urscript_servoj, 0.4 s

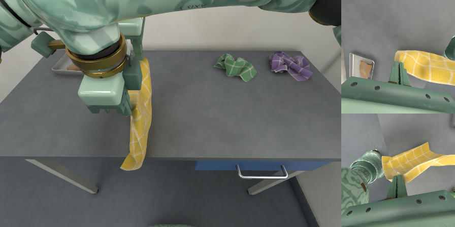R joints 120 -3 -88 99 138 -108 46, 363 92 1077, 14 1 -99, 99 0 14, 2. L joints 105 19 -78 78 130 -126 13, 572 90 1071, 13 1 -99, -99 0 -13, 2. Torso joints 292. Base. Head 0 52. Camera 160 0 1321, 61 0 -79, 0 -100 0
servoj([2.1030, -0.0462, -1.5352, 1.7293, 2.4048, -1.8784, 0.8092]) # right
rq_move(251) # right
servoj([1.8269, 0.3286, -1.3684, 1.3622, 2.2649, -2.1929, 0.2276]) # left
rq_move(251) # left
set_torso([0.292])
set_base([0.000, 0.000, 0.0000])
set_head([-0.0017, 0.9078])

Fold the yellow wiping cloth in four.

servoj([1.9911, 0.1047, -1.5836, 1.8906, 2.3297, -1.8231, 0.7839]) # right
rq_move(255) # right
servoj([1.7478, 0.1902, -1.3831, 1.2374, 2.1970, -2.1349, 0.2040]) # left
rq_move(255) # left
set_head([-0.0005, 0.9076])
